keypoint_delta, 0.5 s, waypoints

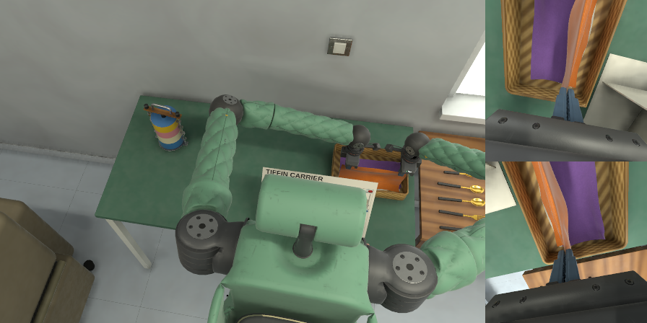R 569 1555 856, -1 100 0, 20 0 98, 2. L 363 1554 893, 0 100 0, -19 -1 -98, 2. Base. Camera 1672, -4 86 51, 100 5 0

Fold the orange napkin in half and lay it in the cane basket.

R507537540500501496502500505 L507537539500500496502500505 B500500500
